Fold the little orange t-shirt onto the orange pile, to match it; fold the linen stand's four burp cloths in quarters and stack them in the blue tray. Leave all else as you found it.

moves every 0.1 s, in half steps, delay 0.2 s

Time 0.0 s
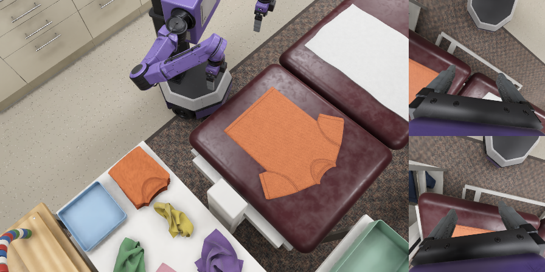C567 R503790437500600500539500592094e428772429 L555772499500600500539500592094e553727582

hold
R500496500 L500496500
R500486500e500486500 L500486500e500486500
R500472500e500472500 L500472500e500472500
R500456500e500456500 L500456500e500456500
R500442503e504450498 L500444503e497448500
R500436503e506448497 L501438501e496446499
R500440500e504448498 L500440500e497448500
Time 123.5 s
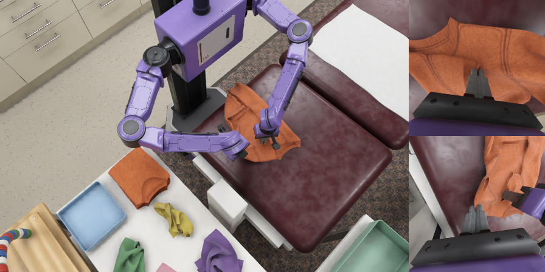C567 R528801356523595521569469565005e433741352 L555818375500600500401500489003e584736449

L537452530500488500500
L540448536500486500500
L540446536500486500500
L539450535500488500500
L527464523500492500500
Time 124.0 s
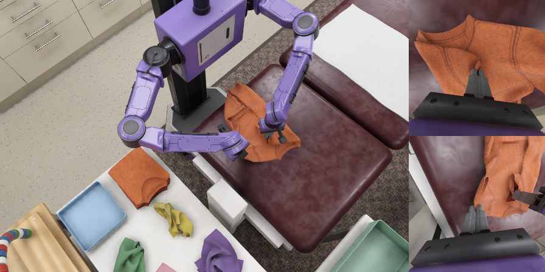C567 R529801356523595521569469565005e433741352 L561810380500600500402500482003e591730456

hold
hold
hold
hold
hold
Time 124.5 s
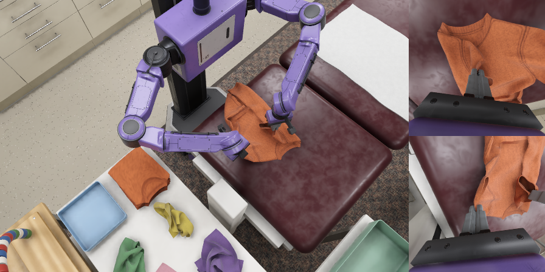C567 R528801356523595521569469565005e433741352 L566805384500600499403500477003e594727460

hold
R500488500499500501500 L522476521500490500500
R501476499497500503500 L542454540500480500500
R503466497496500504500e510492496 L559436557500472500500
R504464498496500504500e508492500 L562432562500470500500
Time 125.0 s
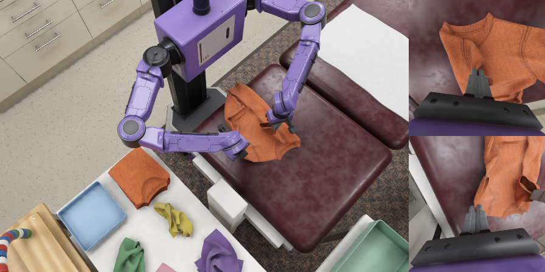C567 R528799355522595521569470566005e433740352 L568802386500600499404500473003e596725463

R504466498496500504500e510492498 L564432561501470501500
R503466497496500504500 L564434561501472501500
R503464497496500502500 L567446566496474504500
R503460497496500499500 L570458575489476509500
R501456499494500497500 L573466580485478513500
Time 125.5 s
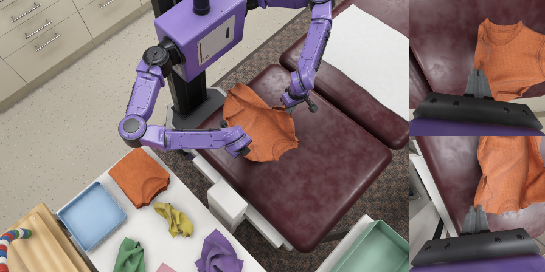C567 R529792355520596518570474566005e435738351 L582788399500600498412499453003e604718480

R500456497496500496500 L573470583483478515500
R501456496496500496500 L574472582483478515500
R500458494494500494500 L573472580482480513500
R501456496494500494500 L574470579482480513500
R501452496494500494500 L570466575482480510500
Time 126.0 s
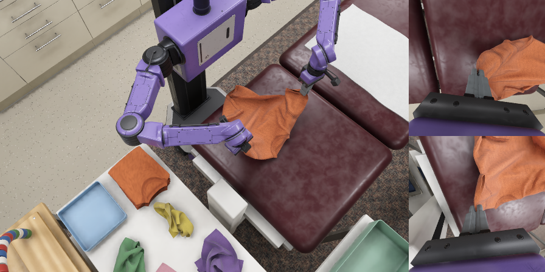C567 R530783354522596514569474567005e433734352 L598781416491598485421484441003e610721508

R508428491487500488500e492488503 L556438548480486500500
R512404484480500481500 L539410515476494488500
R517384480474500475500 L525384488474498478500
R516376477473500474500 L519376480473500474500
R519372480473500474500 L518372478473500474500
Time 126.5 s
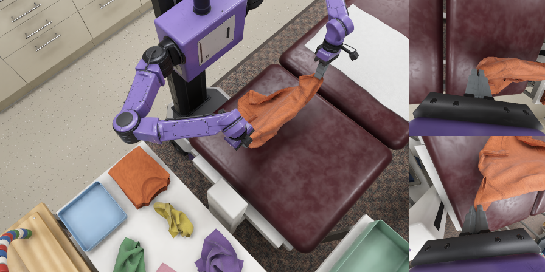C567 R531766351532595503567475570005e431730353 L609766425494594467426474438003e608723526

R522374480473500474500e496478504 L522374480473500474500
R528384474473500474500 L528384474473500474500
R533396465473500474500 L533394465473500474500
R537404458473500474500 L537402458473500474500
R540404455473500474500 L540404455473500474500
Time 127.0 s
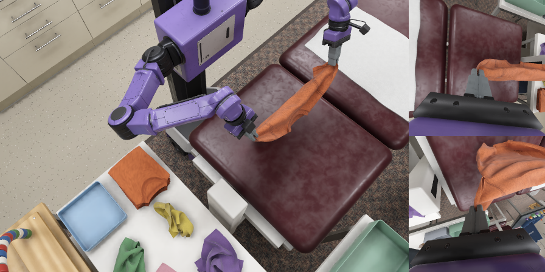C567 R536741346550585485562477575005e431725353 L614741419512585449421477443003e606718528

R540406458473500474500 L540406458473500474500
R540404461473500474500e524488498 L542406459473500474500
R539404460473500474500e524490498 L539404460474500475500
R537410461474500475500e524492498 L537408461475500476500
R525436471 L525434471481500482500
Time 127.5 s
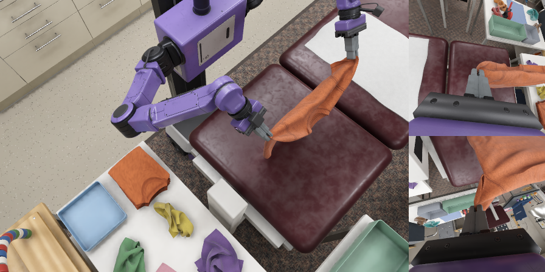C567 R545720337565570469558481579005e436721353 L623720410527570434417481447003e605714524

R514466486490500490500
hold
hold
hold
hold
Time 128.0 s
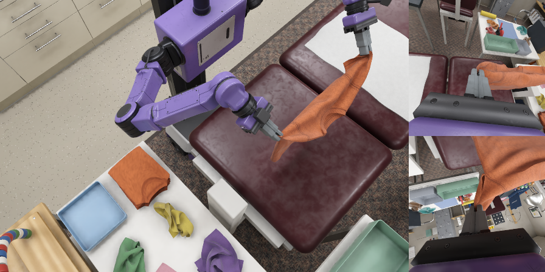C567 R548712333570562464557484581005e438720353 L626712406532562428416484449003e605712522

hold
hold
hold
hold
hold
